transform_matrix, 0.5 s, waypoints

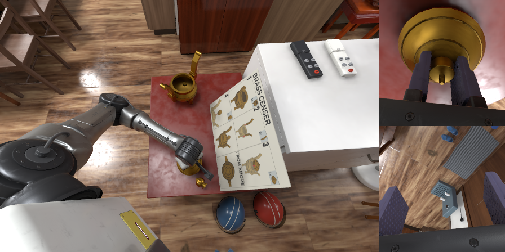R 305 -456 468, 0 0 -100, 0 -100 0, 94. L 290 124 50, 0 0 -100, -98 20 0, 27. Base. Head 44 68. Camera 202 40 742, 27 26 -93, 69 -72 0
right matrix: 1.000 0.000 0.000 0.305 0.000 -1.000 0.000 -0.456 0.000 0.000 -1.000 0.468; gripper: 0.094
left matrix: -0.198 -0.980 0.000 0.290 -0.980 0.198 0.000 0.124 0.000 0.000 -1.000 0.050; gripper: 0.027
base: 0.000 0.000 0.000
head: 0.760 1.182

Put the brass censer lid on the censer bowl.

right matrix: 1.000 0.000 0.000 0.305 0.000 -1.000 0.000 -0.457 0.000 0.000 -1.000 0.468
left matrix: -0.198 -0.980 0.002 0.315 -0.980 0.198 -0.001 0.155 0.001 -0.002 -1.000 0.099; gripper: 0.000
